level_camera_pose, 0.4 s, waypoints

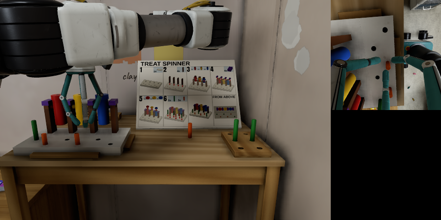R -243 192 630, -1 100 -2, -58 -2 -82, 27, tips 0 -20 199, 17 10 199, -18 10 199. Camera 287, 0 24 97, 100 1 0
R439548407499600498442498418027t500500500i500500500m500500500

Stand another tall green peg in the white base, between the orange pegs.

R481542410504600505442507418027m501500500
